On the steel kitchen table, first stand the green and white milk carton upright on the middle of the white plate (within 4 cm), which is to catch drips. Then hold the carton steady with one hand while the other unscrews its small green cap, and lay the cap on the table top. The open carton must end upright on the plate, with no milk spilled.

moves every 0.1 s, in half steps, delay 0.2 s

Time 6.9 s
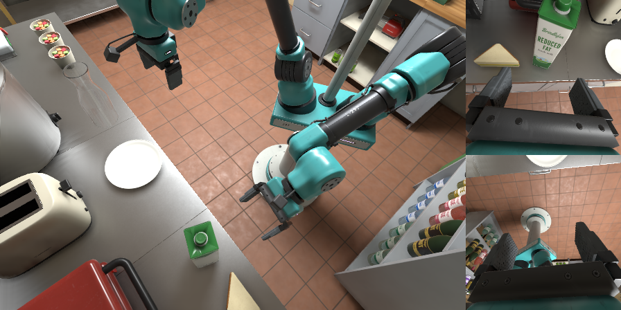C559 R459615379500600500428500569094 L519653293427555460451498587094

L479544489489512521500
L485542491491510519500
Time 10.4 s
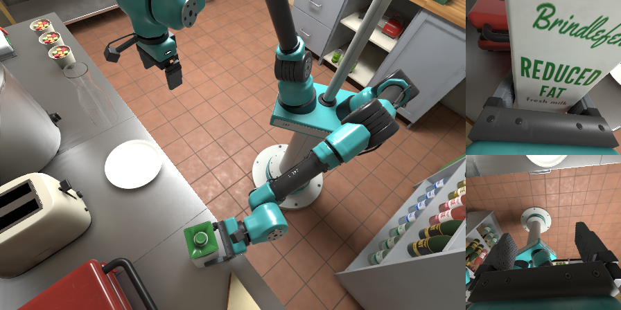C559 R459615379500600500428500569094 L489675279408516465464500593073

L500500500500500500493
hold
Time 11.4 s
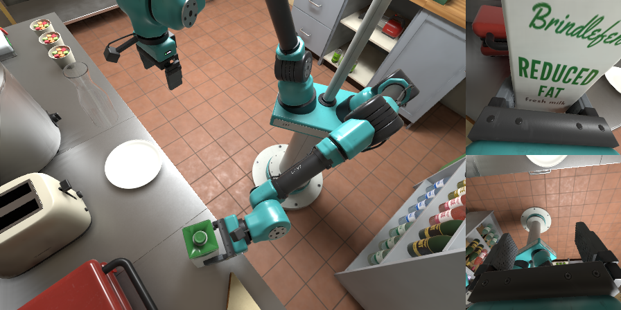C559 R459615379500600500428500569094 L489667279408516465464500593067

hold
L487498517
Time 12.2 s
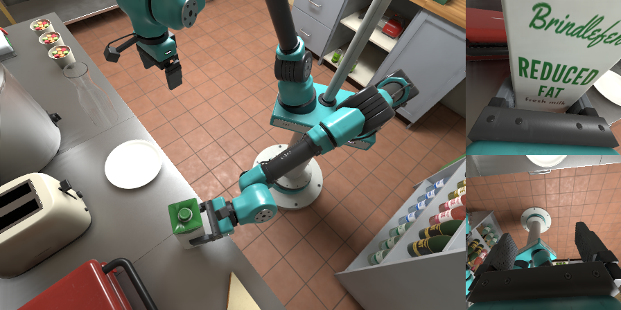C559 R459615379500600500428500569094 L476665295406516469469500595067

R498502500500502500460 L432496584500508500500
R489506491500514504500 L432496586498508500500
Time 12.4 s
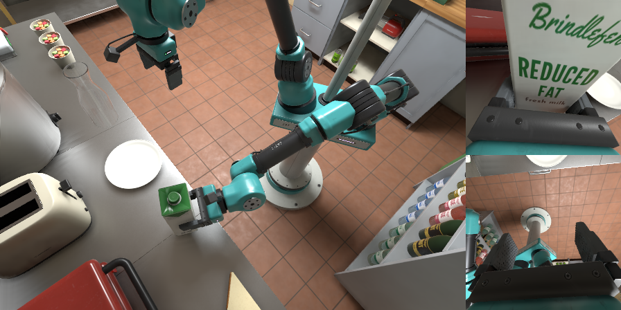C559 R459615379500600500428500569094 L470665302405515472471500596067

R477514482499530510500 L430498587498508500500
R466522474499544516500 L432498586500508500500
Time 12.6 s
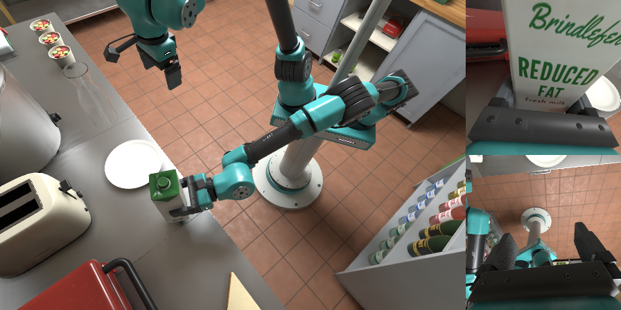C559 R457616378499600500431499572082 L460665314404516475475500597067

R458524469497552520500 L432498586500508502500
R454526467497558520500 L432498586500508502500
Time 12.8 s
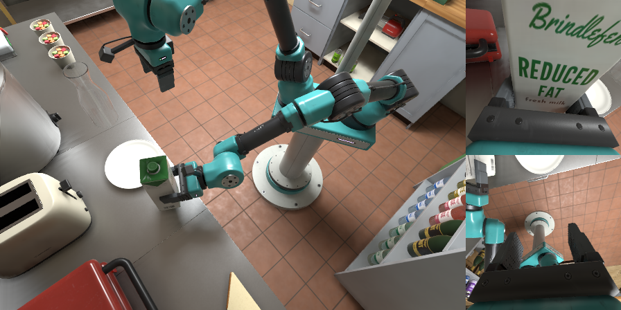C559 R454618375493600501444496583064 L453665323404516478478500597067

R452528467497560520500 L432498586500508500500
R454528467497560522500 L432496584500508500500
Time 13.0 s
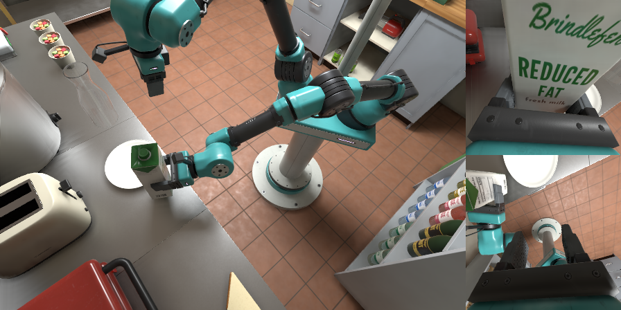C559 R449621372486599502464493593054 L445665333403516481481500598067

R452528467497560522500 L430498587500508502500
R452526467499560522500 L434502582500508502500
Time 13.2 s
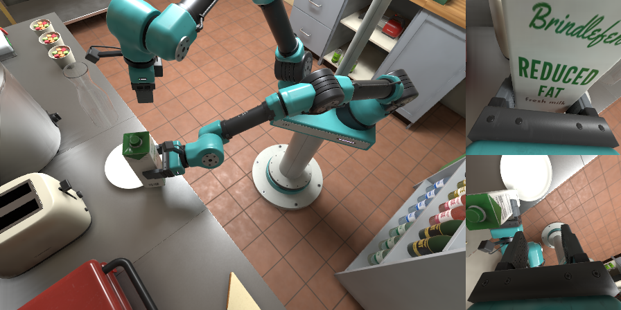C559 R445623369481598504480492598054 L440665339403516483483500599067

R454526469499560522500 L443510568500506500500
R456528469497560522500 L465526544500504500500
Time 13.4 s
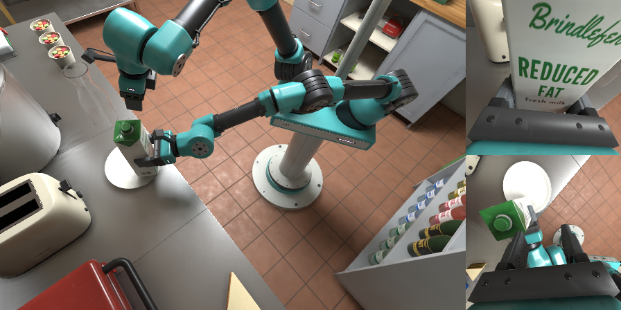C559 R438627365473596510510492599054 L430666351402516487487500599067

R458526471497556520500 L485538521
R466520476499544516500 L498532502
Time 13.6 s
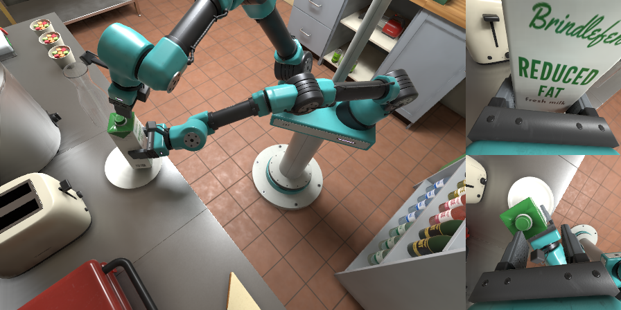C559 R433630361469594516533495594054 L426668357402516488488500599067

R475516482499534512500 L500522500
R489508491499518508500 L500510498
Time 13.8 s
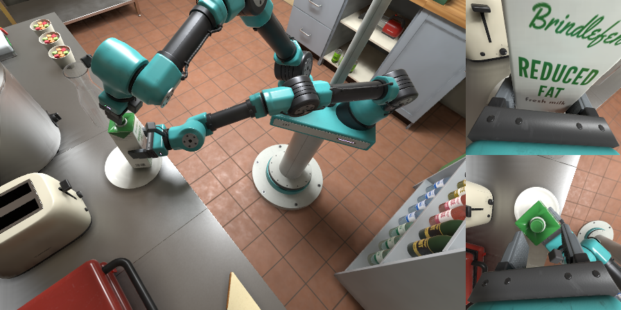C559 R429632358466592521549498587054 L425673357402516488488500599067

hold
hold
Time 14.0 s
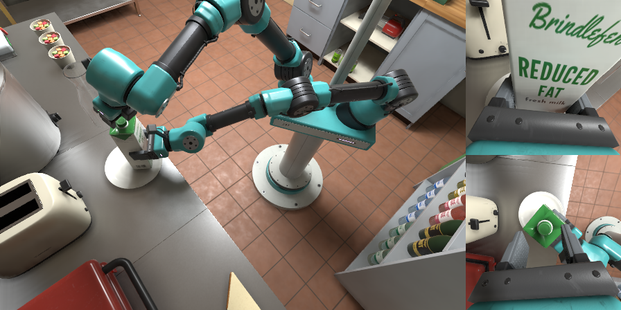C559 R428633357465591524556500583054 L425673357402516488488500599067

hold
R494512506
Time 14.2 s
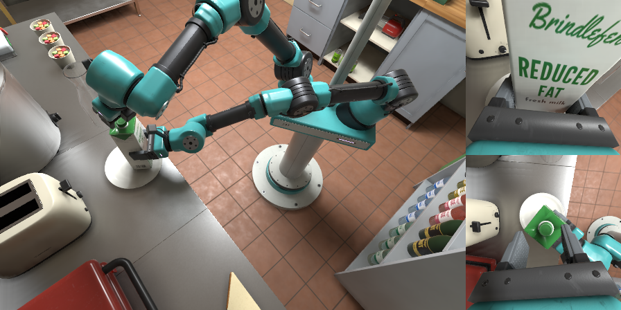C559 R428633357465590524556500583054 L425673357402516488488500599067

R489524513
R489528513 L500506500500500500500
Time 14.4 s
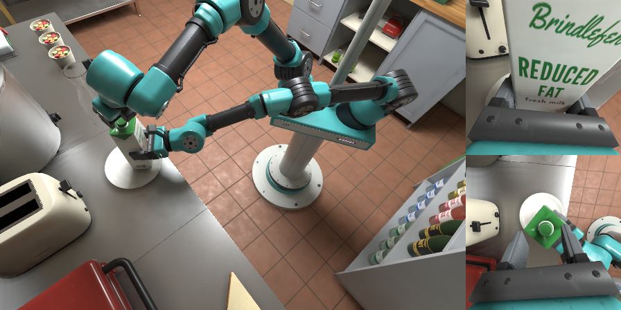C559 R427634358465590524556500583054 L425673357402516489488500599067

R489524511
R491524507
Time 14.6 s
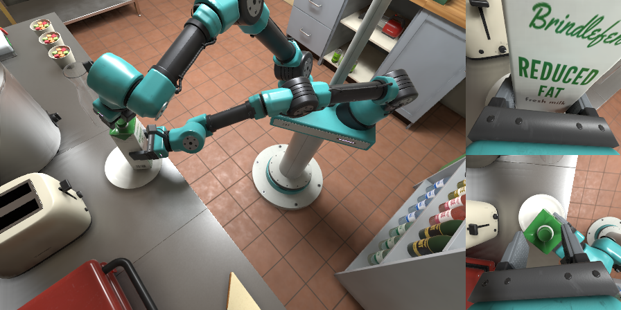C559 R426637359465590524556500583054 L425673357402515489488500599067

R494520506500500500460
R496510502500500500460
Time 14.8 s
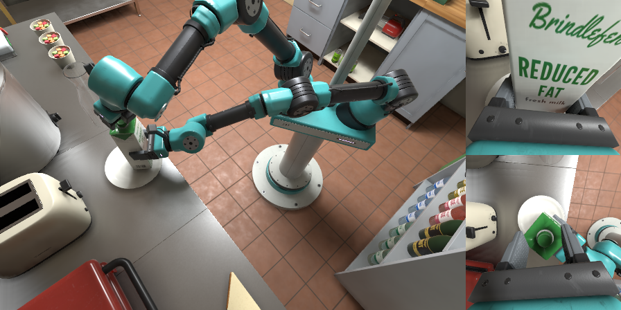C559 R425640360465590524556500583054 L425673357402515488488500599067

R498504500500500500460
R500500500500500498460
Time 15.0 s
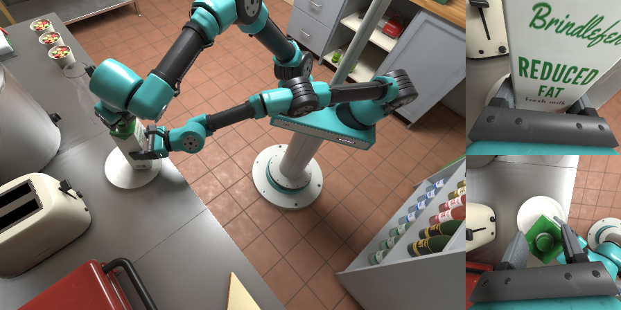C559 R425641361465590524556500583044 L425673357402515488488500599067

R500500500500500500465
R500500500500500500500
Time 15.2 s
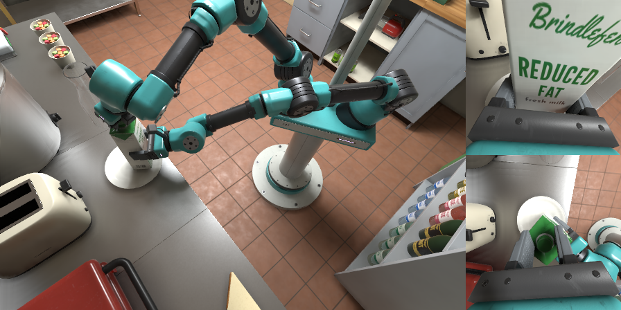C559 R425641360465591524556500583027 L425673357402515489488500599067

R500500500500496500500
R498500498500482500500
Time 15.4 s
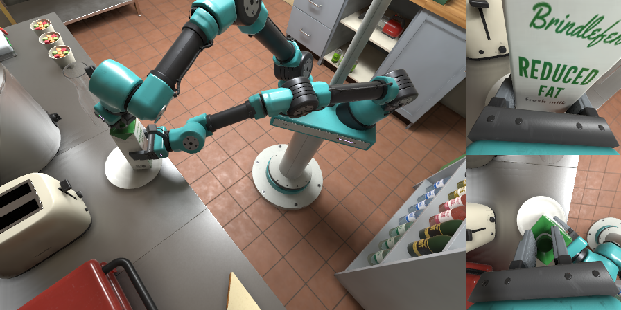C559 R425641360465591524556500583026 L425673357402515489488500599067

R498500496500466500500
R498500494500448500500
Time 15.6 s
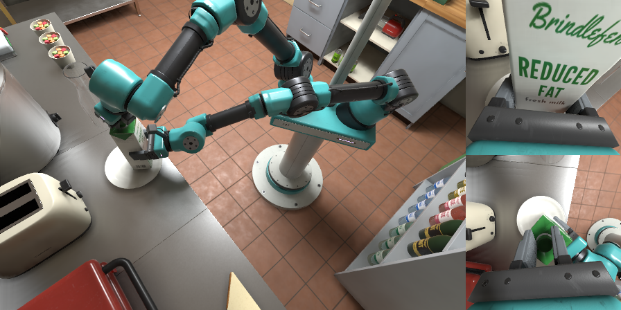C559 R425641360464591522551500586026 L425673357402515488488500599067

R498500494500434500500
R499500492498424500500
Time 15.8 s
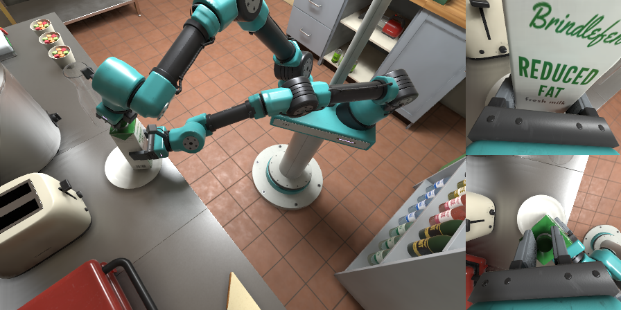C559 R424641360461591516536499593026 L425673357402515488488500599067

R501500490498424500500
R503498490500426500500
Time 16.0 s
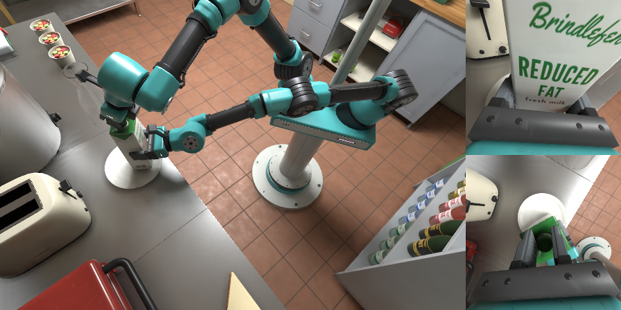C559 R424641359458591507516500599026 L425673357402515488488500599067

R503498490500426500500
R503498492498426500500
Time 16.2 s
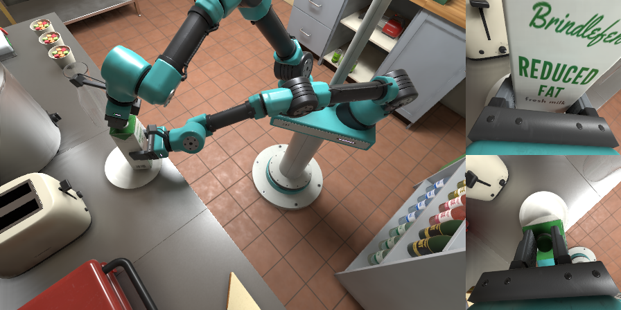C559 R424641358459591493481499598026 L425673357402515488488500599067

R505498492498426500500
R507498492500428500500
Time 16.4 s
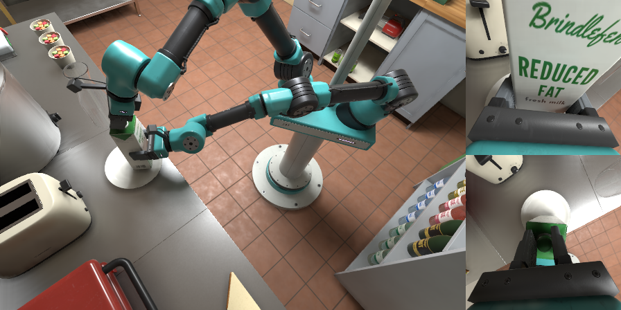C559 R424641357461591484460499592026 L425673357402515488488500599067

R506498494500430500500
R506498494498430500500
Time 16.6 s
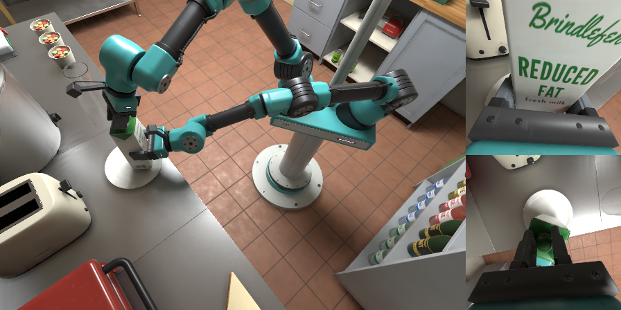C559 R425641356467591474437499578026 L425673357402515488488500599067

R506498494500428500500
R508498497500428500500
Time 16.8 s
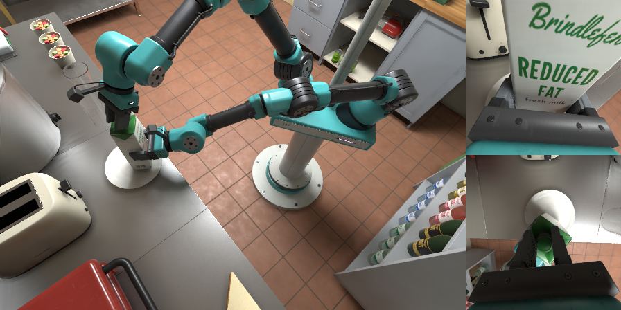C559 R426641356478591464415500553026 L425673357402515488488500599067

R508500499500428500500
R508500499500428500500
